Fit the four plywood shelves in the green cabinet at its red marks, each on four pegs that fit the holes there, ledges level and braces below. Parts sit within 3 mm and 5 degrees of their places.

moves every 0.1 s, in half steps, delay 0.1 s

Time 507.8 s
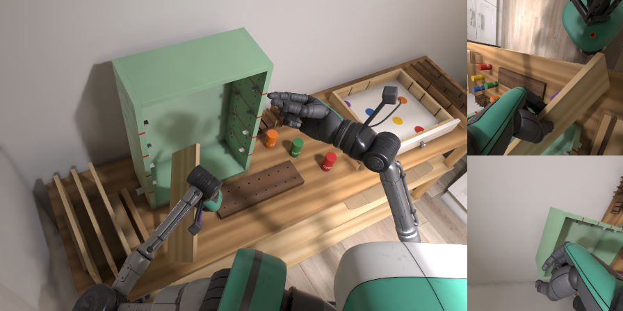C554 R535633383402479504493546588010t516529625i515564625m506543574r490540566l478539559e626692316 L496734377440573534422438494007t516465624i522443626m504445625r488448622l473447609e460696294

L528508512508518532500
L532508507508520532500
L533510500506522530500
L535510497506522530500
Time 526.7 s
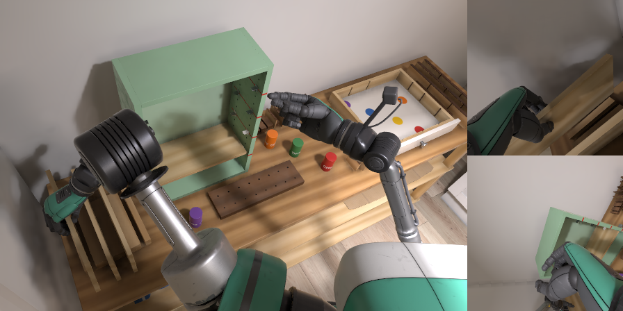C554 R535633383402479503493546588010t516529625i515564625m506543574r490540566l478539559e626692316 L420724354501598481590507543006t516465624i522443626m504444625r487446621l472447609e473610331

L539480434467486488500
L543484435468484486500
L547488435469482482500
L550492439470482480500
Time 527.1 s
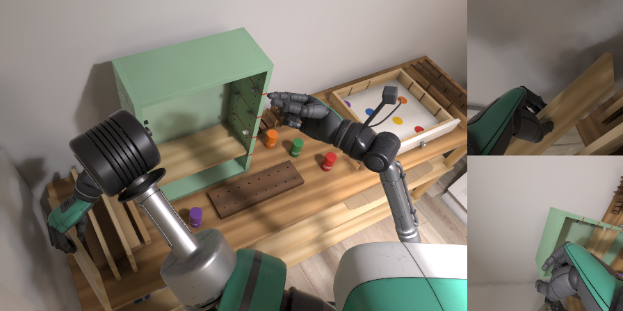C554 R535633383402479503493546588010t516529625i515564625m506543574r490540566l478539559e626692317 L429720339512591460586510550006t516465624i522443626m504444625r487446621l472447609e473609329

L553494442473480480500
L555496445476478479500
L558496452477478480500
L558498459480476480500e488514499
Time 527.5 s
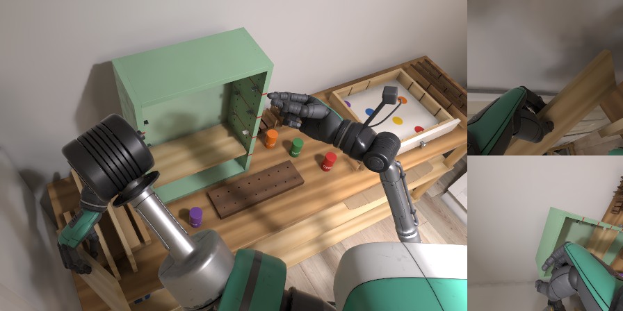C554 R535633383402479503493546588010t516529625i515564625m506543574r490540566l478539559e626692317 L441718326532578446579509560006t516465624i522443626m504444625r487446621l472447609e470610328

L561498466481474478500e487516498
L563498474483472479500e483518496
L565498481485472478500t499479492r501503499e480520494
L568498488487472477500e480520494
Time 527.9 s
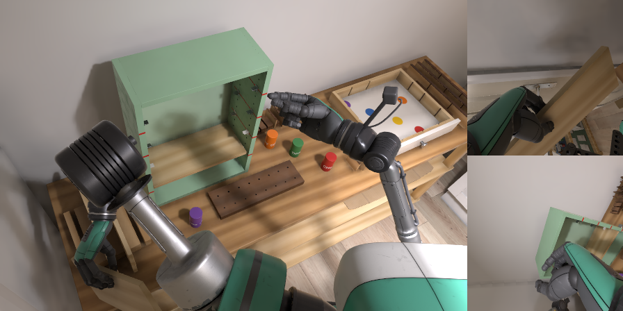C554 R535633383402479503493546588010t516529625i515564625m506543574r490540566l478539559e626692317 L455718318554564445568507573006t516465624i522443626m504444625r487446621l472447609e467613327

L569498493488472475500e480524494
L570498503490472475500e484526499
L572498511490474475500e487526501
L573498517490474475500e484528499
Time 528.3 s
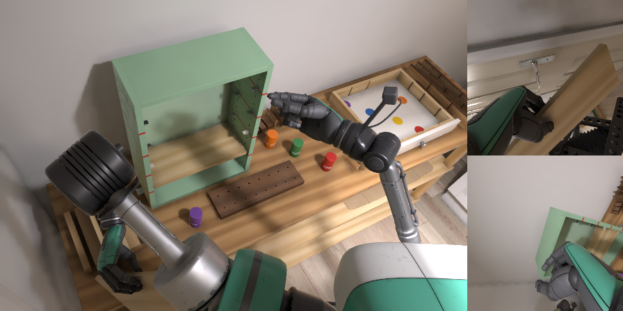C554 R535633383402479503493546588010t516529625i515564625m506543574r490540566l478539559e626692316 L471717317574548454552503586006t516465624i522443626m504444625r488446622l472447609e463618326

L572498521493472474500
L572496529494472472500
L572496533494472472500
L571494535493472474500
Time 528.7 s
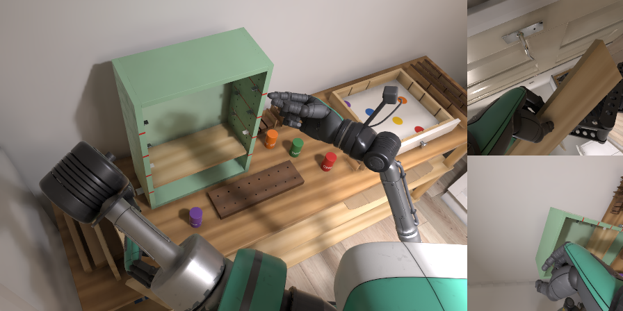C554 R535633383402479503493546588010t516529625i515564625m506543574r490540566l478539559e626692317 L487717322590530468534500594006t516465624i522443625m504444625r488446622l472447609e459625325

L568494538495472475500
L566492541496474473500
L565492543494474472500
L562490544494472472500t498479492r500504498
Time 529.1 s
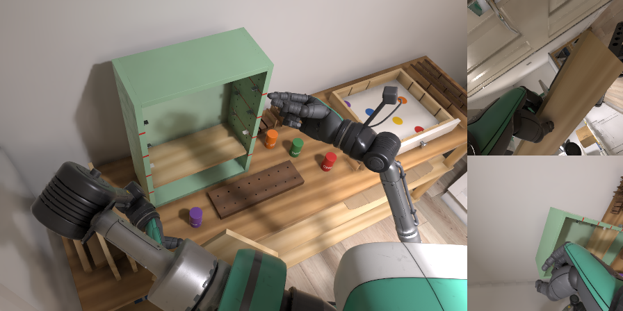C554 R535633383402479503493546588010t516529625i515564625m506543574r490540566l478539559e626692317 L503715331598511486514499599006t517465624i522443625m504444625r488446622l472447609e454635322

L560490544494472472500
L557488547494472472500
L555488548493474474500
L553486547493474474500
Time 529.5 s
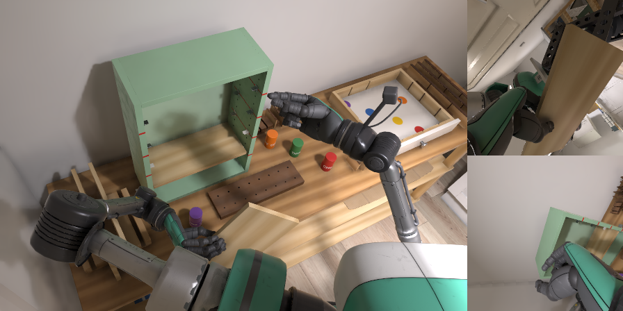C554 R535633383402479503493546588010t516529625i515564625m506543574r490540566l478539559e626692317 L516712342599490506494503600006t516465624i522443625m504444625r487446622l472447609e450649318

L551486546493472474500
L548486546493474474500
L546488547492474473500e509588468
L542488545492474473500e516584472
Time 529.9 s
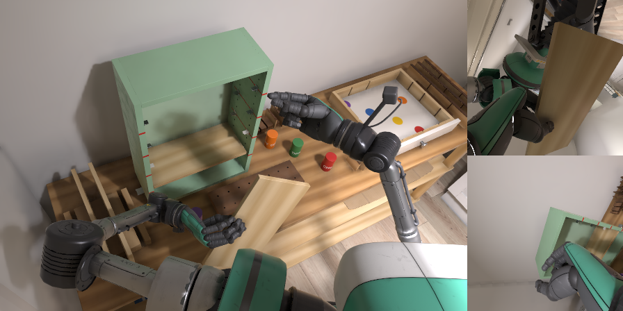C554 R535633383402479503493546588010t516529625i515564625m506543574r490540566l478539559e626692317 L527709353593472526477512597006t516465624i522443625m504444625r487446622l472447609e449665312

L539488543490474472500e520574480
L539486543490474472500
L537488541490476472500t497479492r501505498
L536486540489476473500
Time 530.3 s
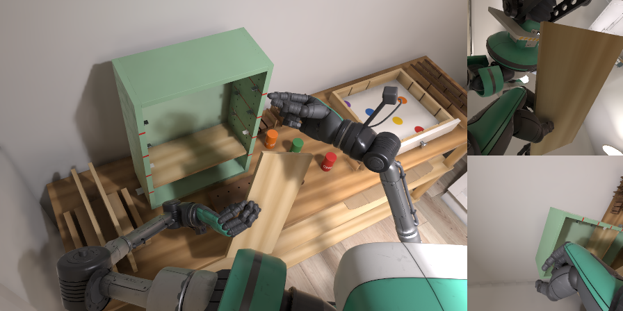C554 R535633383402479503493546588010t516529625i515564625m506543574r490540566l478539559e626692317 L535706363578457545463525589006t516465624i522443625m504444625r487446622l472447609e453682307

L532488538489476473500
L529488536489476473500
L526486534487476472500
L522486532487476472500
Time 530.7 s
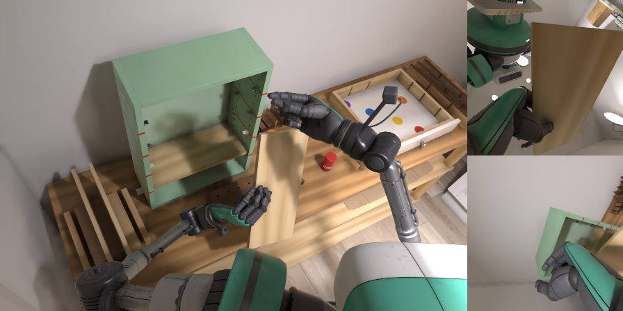C554 R535633383402479503493546588010t516529625i515564625m506543574r490540566l478539559e626692317 L541704372559447561454540579006t516465624i522444625m504444625r487446622l472447609e460694304

L519486529487476472500
L515486524487476472500
L511488519486476474500
L506490516485476476500i498511496r501507497
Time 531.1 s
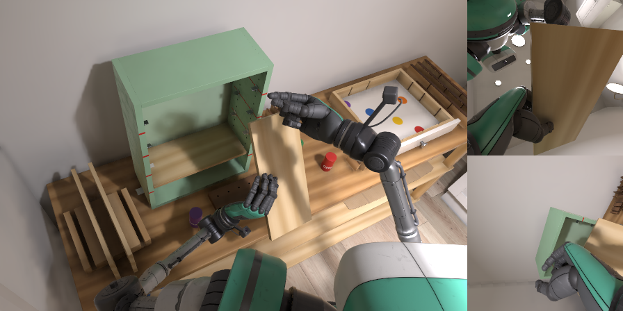C554 R535633383402479503493546588010t516529625i515564625m506543574r490540566l478539559e626692317 L545701380536444575451557566006t515466624i522444625m504444625r487445622l472447609e469704300

L500490514485476476500
L496488509485476476500
L493488507483476475500
L488490504482476476500e529518467
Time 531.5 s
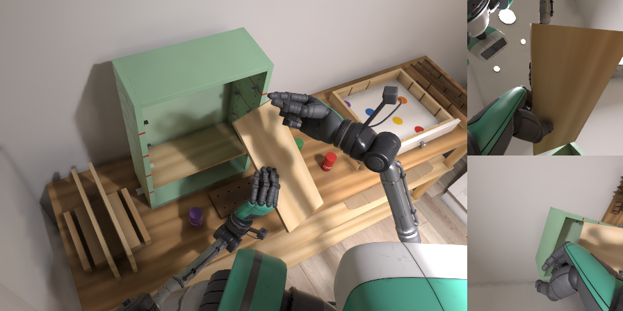C554 R535633383402479503493546588010t516529625i515564625m506543574r490540566l478539559e626692317 L544699383511450586452573549007t515466624i520444625m504444625r487445622l472447609e476711293

L483492501482478476500
L478492497482478476500t500479492i500509496
L474492495481476478500
L474492492481476478500
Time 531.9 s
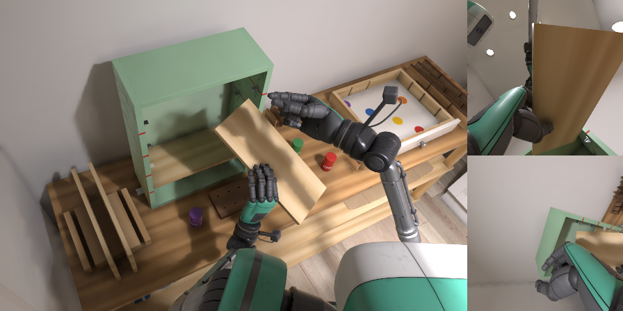C554 R535633383402479503493546588010t516529625i515564625m506543574r490540566l478539559e626692316 L540698384488463592460586530007t514466624i520445625m504444625r487445622l472447609e482715285

L469494492481478478500
L466496490482480476500
L463498487480480475500
L461502484479480477500
